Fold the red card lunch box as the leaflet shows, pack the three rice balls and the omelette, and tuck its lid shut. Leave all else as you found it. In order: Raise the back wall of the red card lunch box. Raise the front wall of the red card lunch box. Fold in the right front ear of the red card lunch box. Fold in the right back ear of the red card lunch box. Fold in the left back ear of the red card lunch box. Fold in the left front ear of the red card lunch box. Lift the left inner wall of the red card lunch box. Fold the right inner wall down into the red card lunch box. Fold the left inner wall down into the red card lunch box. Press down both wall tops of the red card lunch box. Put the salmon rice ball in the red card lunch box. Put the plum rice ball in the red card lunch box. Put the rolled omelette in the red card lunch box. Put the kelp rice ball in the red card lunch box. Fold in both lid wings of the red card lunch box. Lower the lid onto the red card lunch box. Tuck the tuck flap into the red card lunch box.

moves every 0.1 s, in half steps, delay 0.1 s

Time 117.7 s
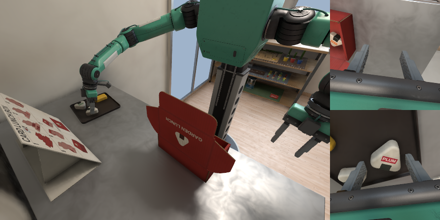C538 R396639422478597486553500415075e446564513 L596600325476597495570514430060e699535349

hold
hold
R501496502500500500497
R501498502500500500496
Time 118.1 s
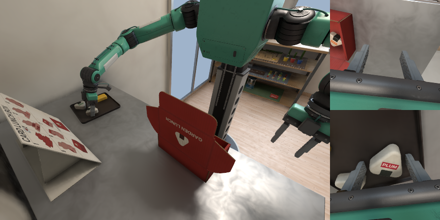C538 R396642422478597487552500415075e446566511 L596600325476597495570514430060e699535349

hold
R501498502500500500497
hold
R501498502498500501497
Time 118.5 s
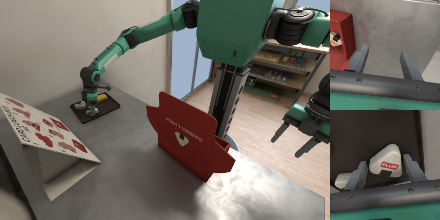C538 R396642422478597487552500415068e446566511 L596600325476597495570514430060e699535349

hold
R501498502500500500497
R501498502
R501498502500500500497
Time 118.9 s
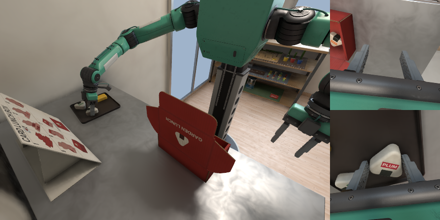C538 R396642422478597486552500415062e446566511 L596600325476597495570514430060e699535349

hold
R501498502500500500497
hold
R501498502500500500497
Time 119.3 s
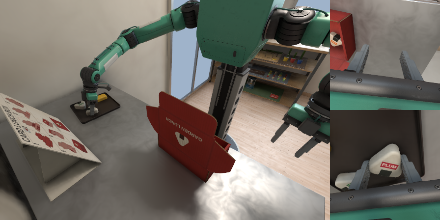C538 R396642422478597487552500415056e446566511 L596600325476597495570514430060e699535349

Re497494495
hold
hold
hold
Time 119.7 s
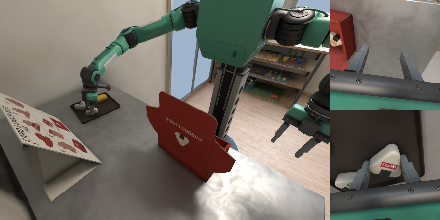C538 R396642422478597487552500415054e446565511 L596600325476597495570514430060e699535349

R501470502
R504442500
R517434497500498500500
R535444493500498500497
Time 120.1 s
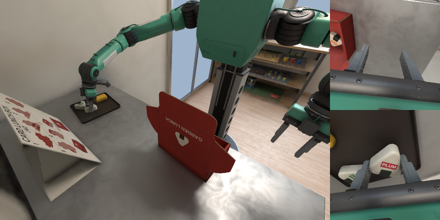C538 R397635421478597487552500415054e445563512 L596600325476597495570514430060e699535349

R564456486500498500509
R587468480500496500500
R601476474500494500509e499496494
R605478474500494500500e498496489
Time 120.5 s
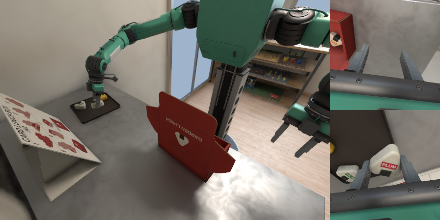C538 R412626417478597486554500416054e445561515 L596600325476597495570514430060e699535349

R607478473e500502484
R608480475500496500500e501506478
R610480474499494498500e502508471
R607480473499494498500e502510464
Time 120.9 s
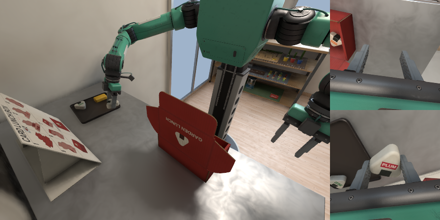C538 R435622411478596485557500418054e444560512 L596600325476597495570514430060e699535349

R607478473500496500500e503510457
R608478475500496500500e504510451
R608480475500494500500
R608480475502494499500
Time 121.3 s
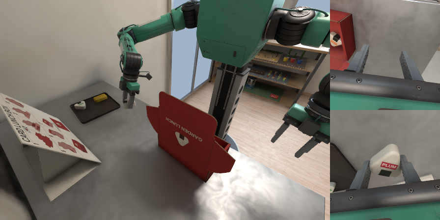C538 R458618405479596484560500420054e445562504 L596600325476597495570514430060e699535349

R605478474502496499500
R607480473500496500500
R604482468499494498500e521510424
R604484463499494498500e525508416
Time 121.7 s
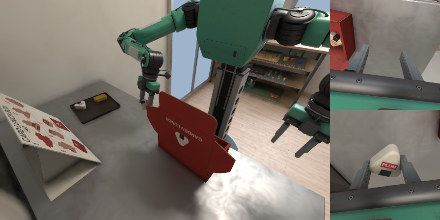C538 R481614398480597484563501422054e448566490 L596600325476597495570514430060e699535349

R600486456500494500500e533510409
R594490450e539512408
R589494442499496498500e545510407
R588496436499494498500e552506406
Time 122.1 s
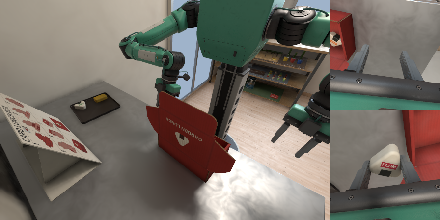C538 R501612387480597484566501425054e454568471 L596600325476597495570514430060e699535349

R587496431497494499500
R587496431498494501500
R586498432
R586498432500496500500
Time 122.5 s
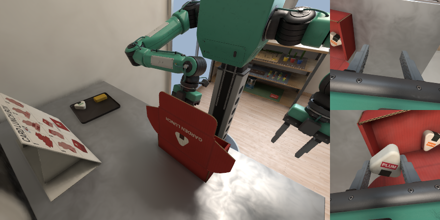C538 R520612372481597483569501428054e466569451 L596600325476597495570514430060e699535349

R586498432499494498500e574494425
R580502435497494499500e572490433
R567514445497496499500e567498448
R552532458497496499500e558512464
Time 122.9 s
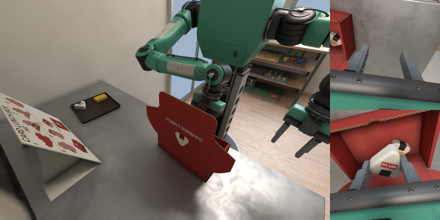C538 R538612356482597482571500430054e482568435 L596600325476597495570514430060e699535349

R532554475e539522484
R516568488e528528496
R505574497e521532504
R501572502e516532507
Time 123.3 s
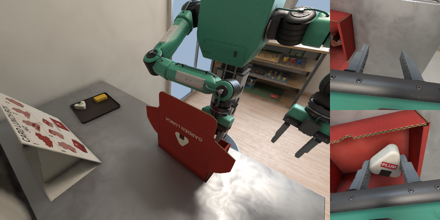C538 R544625351482597481572500431054e492572430 L596600325476597495570514430060e699535349

R500564504
R500550504
R501540502
R501534502500500500516
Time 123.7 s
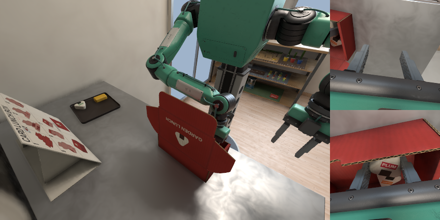C538 R544639351482597481572500431054e495579432 L596600325476597495570514430060e699535349

R499520503
hold
hold
hold
hold
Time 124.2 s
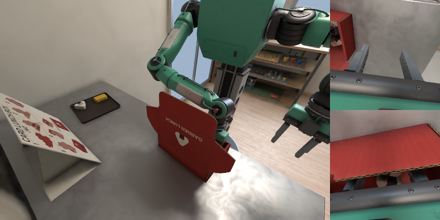C538 R544642351482597481572500431070e495581433 L596600325476597495570514430060e699535349

hold
hold
R499496503
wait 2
R499498503
hold
R499494503
R499468503
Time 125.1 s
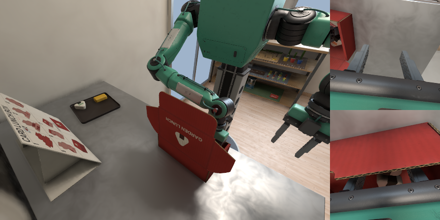C538 R544642351482597481572500431070e495580433 L596600325476597495570514430060e699535349

R500440504
R500418504e487462485
R497410506e484456484
R483416514e475462496
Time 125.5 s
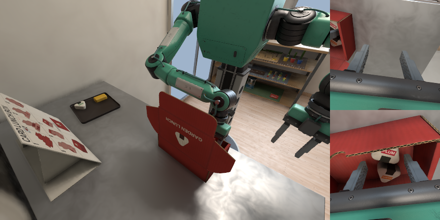C538 R544631351482597481572500431070e493576431 L596600325476597495570514430060e699535349

R465430527
R440458548
R421484564
R411496570e423500567
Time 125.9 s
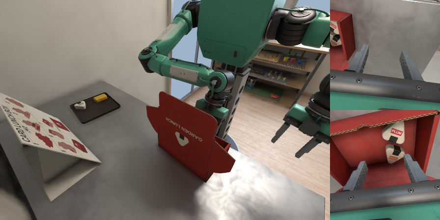C538 R537617356482597481572500431070e483570435 L596600325476597495570514430060e699535349

R409498571500502500500e426496573
R411498570e431496577
R412496572e436496581
R412496572503502501500e440492583
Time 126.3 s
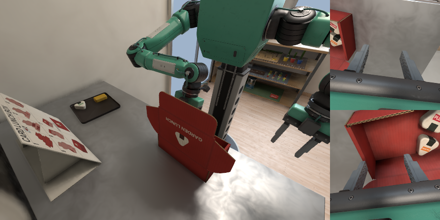C538 R518616371482596481572499430070e467570452 L596600325476597495570514430060e699535349

R409498571e444490588
R411498570500502500500e447488593
R413496569e455486593
R409496571e459484597
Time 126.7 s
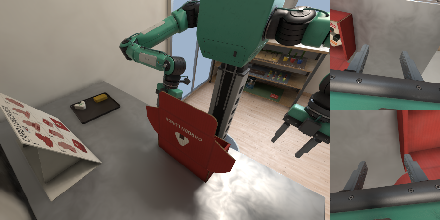C538 R499616386482597481571500430070e454568471 L596600325476597495570514430060e699535349

R410496573500502500500e466482601
R412498572e472480599
R412498572e477478601
R414498571e483474598
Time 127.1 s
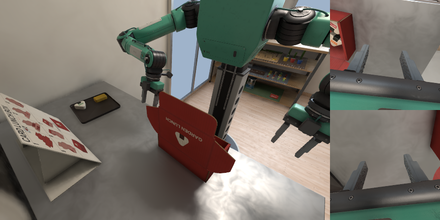C538 R477615403482597481570499429070e445563499 L596600325476597495570514430060e699535349

R413498573501502502500
R411498574
R413500573500502500500
R413498573
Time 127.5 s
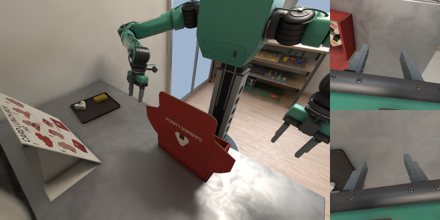C538 R461615417481597482570500429070e444559516 L596600325476597495570514430060e699535349

R415500572
R413500573
R415498572500502500500e512466569
R415498572
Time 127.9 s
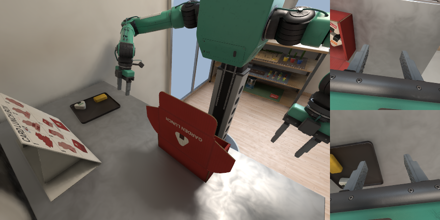C538 R440615435482597482569500428070e447551539 L596600325476597495570514430060e699535349

R415498572
R413500573500502500500
R415498572
R415498572
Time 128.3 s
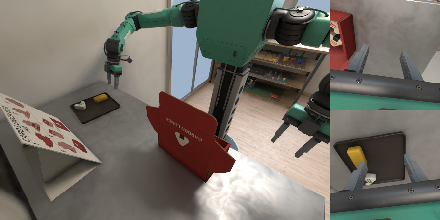C538 R424615448482597482569499427070e450547549 L596600325476597495570514430060e699535349

R421500567501502502500
R451498542
hold
R501498502
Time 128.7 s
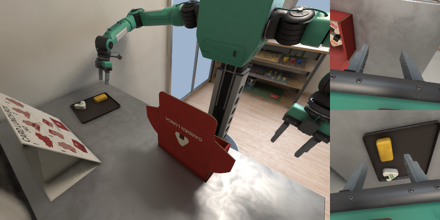C538 R408615461481597482568500427070e453544556 L596600325476597495570513430060e699535349

hold
hold
hold
R503500501
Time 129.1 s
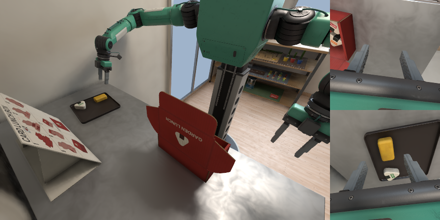C538 R408615462481597482568500427070e453544556 L596600325476597495570514430060e699535349

R504500500
hold
hold
hold
R486528487500500500497
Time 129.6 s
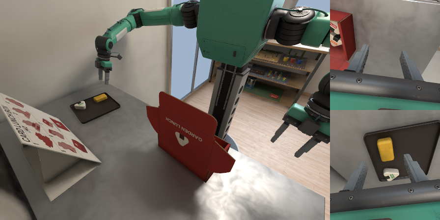C538 R408615461481597482568500427070e453544556 L596600325476597495570514430060e699535349

R471558473
R467570471500500500497e481532447
R471566473e485526453
R480558481498500501497
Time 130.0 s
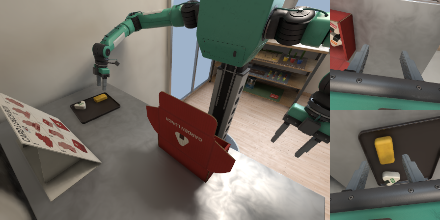C538 R403626457482597483568500427064e450549548 L596600325476597495570513430060e699535349

R487554489
R492550493
R494548494
R498528497
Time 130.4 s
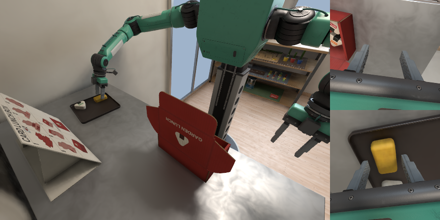C538 R400638454481597482568500427061e449554542 L596600325476597495570514430060e699535349

hold
hold
R501496502500500500497
hold
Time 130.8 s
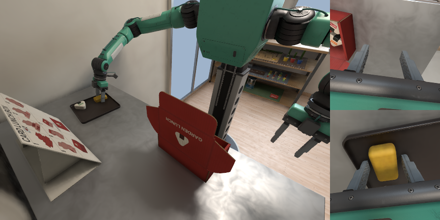C538 R399642453481597482568500427061e449556541 L596600325476597495570514430060e699535349

R500498500500500500497
hold
R501498502500500500497
hold
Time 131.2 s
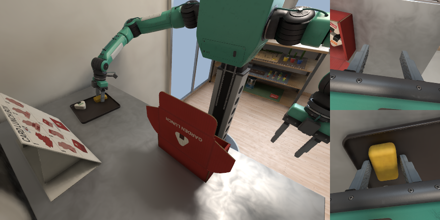C538 R399642453481597482568500427052e449556540 L596600325476597495570514430060e699535349

R501498502500500500497
R503498501
R503498501500500500497
hold
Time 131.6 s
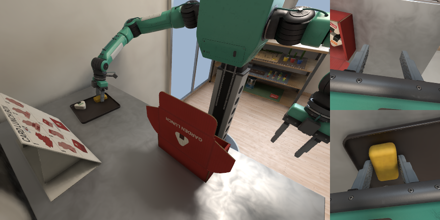C538 R399642453482597482568500427046e449556540 L596600325476597495570514430060e699535349

R501498502500500500497
hold
R501498502500500500497
hold
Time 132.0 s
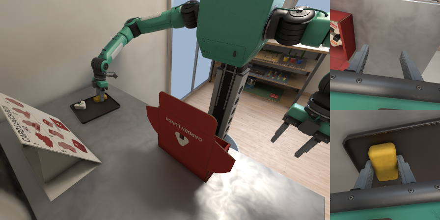C538 R399642453482597482568500427042e449556540 L596600325476597495570514430060e699535349

hold
hold
R501470502500500500497
R504442500500500500496
R517436493498496501509
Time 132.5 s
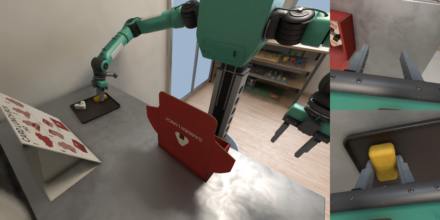C538 R399638453482597483568500427040e449554542 L596600325476597495570513430060e699535349

R532446484500490500509
R555458468500482500500
R575468454500474500500
R589476446500468500500e492498479
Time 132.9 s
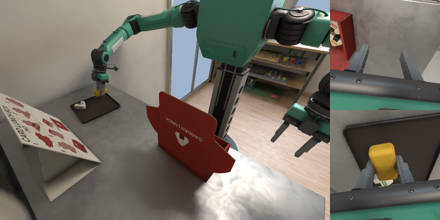C538 R405629449483597481573500432040e449552543 L596600325476597495570513430060e699535349

R594478443500466500500
R597480444500466500500
R597480444500466500500
R595480445500466500500
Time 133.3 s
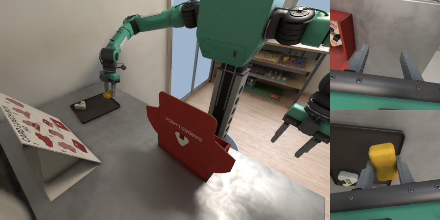C538 R425624437487597478588500452040e447552539 L596600325476597495570514430060e699535349

R597482444500466500500e489508453
R597482444499466498500
R597480444499464498500
R597480444500464500500
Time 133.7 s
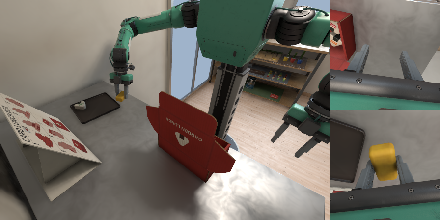C538 R445620424494597475597500475040e445554530 L596600325476597495570514430060e699535349

R595480445500466500500
R595482445500466500500e495510427
R598480446499466498500e496506421
R596480447499466498500
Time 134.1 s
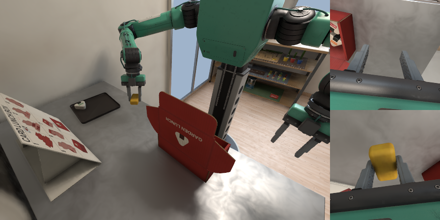C538 R469616410501597475600500505040e444557511 L596600325476597495570514430060e699535349

R595480445498466501500
R594484443498466501500
R594486443500468500500
R592488440499468498500e520504403
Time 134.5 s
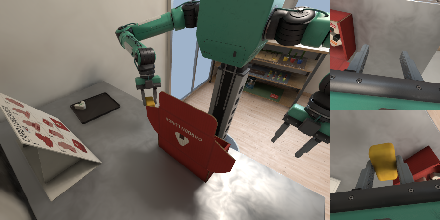C538 R489613397507597475595500530040e446560492 L596600325476597495570514430060e699535349

R590490439499468498500
R589492437500466500500
R588496436500466500500
R585500435497468499500
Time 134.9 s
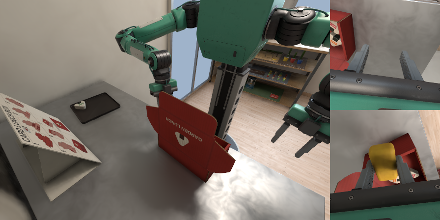C538 R508611383514597479585500552040e452561470 L596600325476597495570514430060e699535349

R579504441497470499500
R566516450498474501500
R551532461500480500500e540512445
R534554478499488498500e530522469
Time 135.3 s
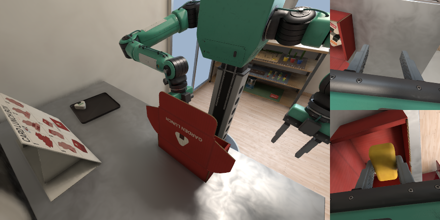C538 R524614370518597482572500569040e462563455 L596600325476597495570514430060e699535349

R516568491497494499500
R504574500
R501570502500498500500
R499560503
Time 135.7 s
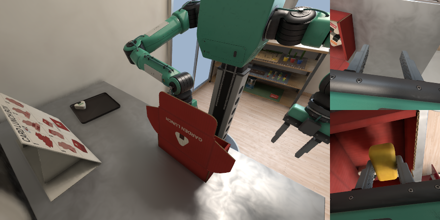C538 R527627367519596482569500572040e465569454 L596600325476597495570514430060e699535349

R501550502
R499542503
R499532503500502500515
R500518504
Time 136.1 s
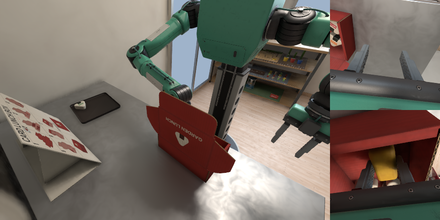C538 R527639367519597482569500573040e467575454 L596600325476597495570514430060e699535349

hold
hold
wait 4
R498498504
hold
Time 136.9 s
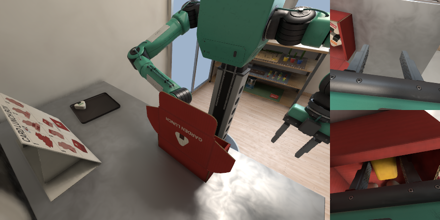C538 R527642367519597483569499572055e468576455 L596600325476597495570514430060e699535349

hold
hold
R499468503
R499438503e487468494
R499418503e483456491
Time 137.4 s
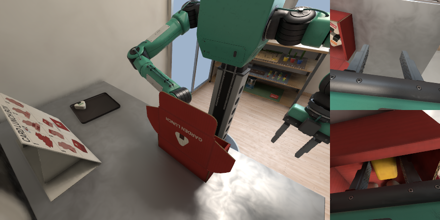C538 R527640367519597483569499572055e467575455 L596600325476597495570514430060e699535349

R498412504
R484416512500504500500
R467430523500510500503
R441456541500518500500
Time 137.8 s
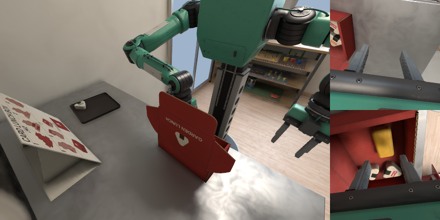C538 R526622368518597482570500571055e463566455 L596600325476597495570514430060e699535349

R418482554500524500500
R409494562500526500500
R409496562500526500504e456488588
R409496562500528500500
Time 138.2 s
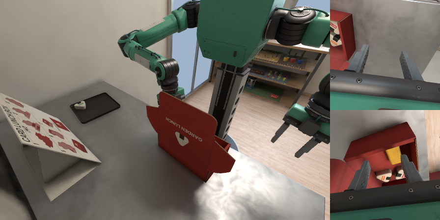C538 R510616378515597479581500559058e453563469 L596600325476597495570514430060e699535349

R408496560500528500500
R408498560500528500500
R406498561500528500504
R407496563500528500500
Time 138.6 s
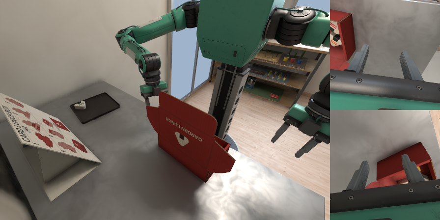C538 R490616391511596476591500541062e446561489 L596600325476597495570514430060e699535349

R406496561500528500500e487482581
R405498559500528500500e490480579
R405496555500528500505e494480570
R401498553502528499500e498482564
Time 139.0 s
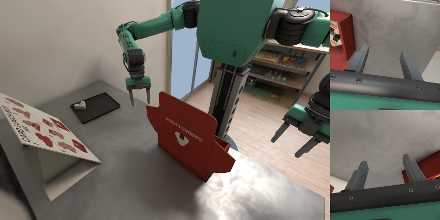C538 R470615404506596474598500521066e443557508 L596600325476597495570514430060e699535349

R399498549500528500500
R398498547500530500500
R398498547501530502504
R397498546501530502500
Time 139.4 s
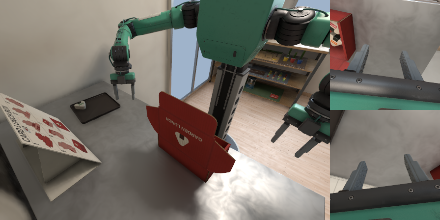C538 R448615415501597474600499499071e444554522 L596600325476597495570514430060e699535349

R398500543500528500500
R398500543500528500500e502486524
R398498543500530500504
R399498545501530502500
